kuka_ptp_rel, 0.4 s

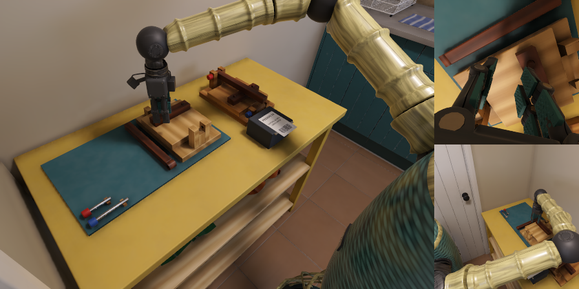R joints 113 29 65 91 110 77 17, 807 -78 126, 0 0 -100, 62 -79 0, 39. Torso joints 531. Base. Camera 278 367 670, 40 -58 -71, -80 -60 4

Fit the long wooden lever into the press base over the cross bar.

PTP_REL {A1 2.42, A2 -4.36, A3 -3.23, A4 2.39, A5 2.72, A6 -4.32, A7 37.47}
